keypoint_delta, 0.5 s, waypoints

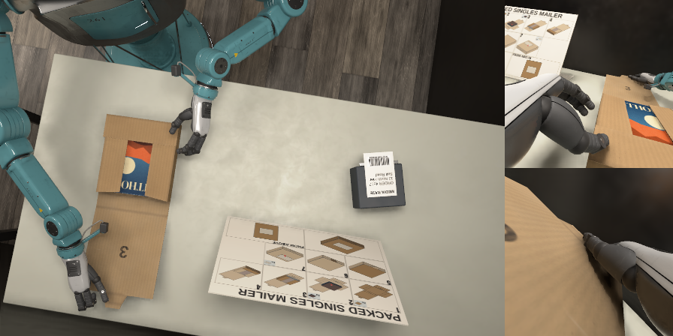R -432 1173 -240, 6 86 -50, 10 -50 -86, 0, tips 64 95 80, 23 72 101, 5 74 107. L -197 1104 159, -68 57 -46, -42 21 88, 45, tips 16 -17 124, 21 -77 125, 4 -77 125. Base. Camera 1160, 0 100 8, 100 0 0

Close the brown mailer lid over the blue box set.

R500451535502500501503500501t500500500i500500500m500500500 L499505499504500494500501502t491499500i500500500m500501500
